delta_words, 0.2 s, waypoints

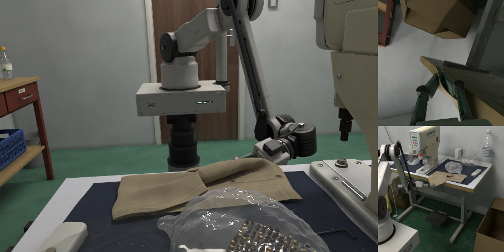R 89 330 672, -85 18 -49, 52 43 -74, 3. Base. Camera 1036, -1 28 96, 100 4 0

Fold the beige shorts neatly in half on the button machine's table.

R right 6 up 28 away 8 tipaway 21 ccw 6 tipleft 13 close 3 B500500500
